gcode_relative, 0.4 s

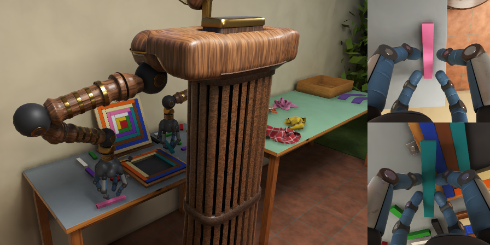R 498 -177 864, 0 0 -100, 92 39 0, 36, tips 0 -28 178, 27 1 178, 1 27 178, -27 -1 178. L 274 354 862, 0 0 -100, -78 -63 0, 47, tips 0 34 179, 34 0 179, 0 -33 179, -34 0 179. Base. Camera -905 949 1715, 70 -62 -36, -66 -75 1

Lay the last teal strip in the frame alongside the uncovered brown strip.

T1 G91 G1 X-25.8 Y38.1 Z-1.4 A-0.2 B0.2 C-15.6 S21.0
T1 M100 (index) -0.1 -1.1 0.2
T1 M100 (ring) 0.3 1.2 -0.6
